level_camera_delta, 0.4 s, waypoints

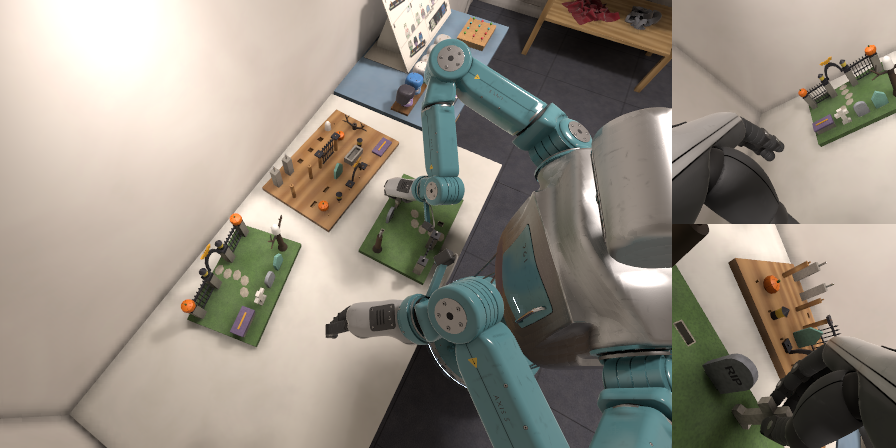R 161 868 525, 17 93 34, -90 0 44, 10, tips 16 34 124, 21 60 125, 4 59 125. L 41 618 113, 0 100 0, 100 0 0, 96, tips 15 12 123, 21 -106 124, 4 -106 125. Base. Camera 941, -2 89 45, 100 2 0

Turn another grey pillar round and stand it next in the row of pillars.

R481455508499501500536t500482500i500517500m500518500 L500500500 B500500500
